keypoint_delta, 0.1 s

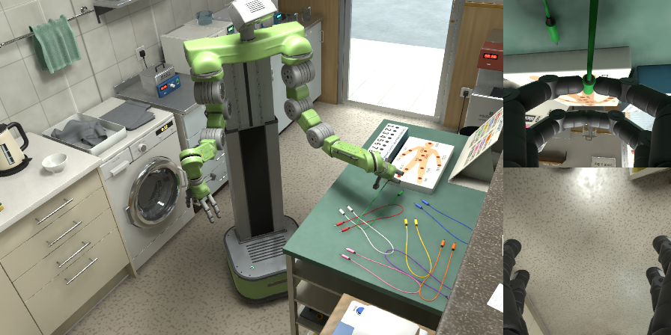R -303 1170 1390, 3 100 3, 71 0 -71, 126, tips 18 -74 147, 18 74 147, -18 74 147, -18 -74 147. L 512 1224 1599, 51 69 51, -72 1 69, 6, tips 18 12 130, 18 -10 131, -18 -6 129, -18 6 129. Base. Camera 2111, -5 57 82, 100 9 0

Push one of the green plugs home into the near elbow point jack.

R500500500499500500500500500t500500500i500500500m500500500r500500500 L490455493516493495505492502t500493496i500511494m500508495r500492495 B500500500
